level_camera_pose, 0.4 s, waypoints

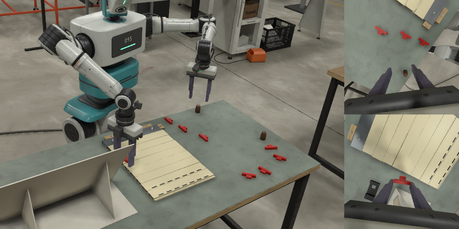R -105 919 1213, 1 100 1, 80 0 -60, 56. L 197 878 1681, 3 99 10, -96 0 28, 68. Base. Camera 1006, 4 50 86, 100 -8 0
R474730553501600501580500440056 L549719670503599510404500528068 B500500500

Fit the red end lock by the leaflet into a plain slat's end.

R474743552500600500558500418050 L549720670
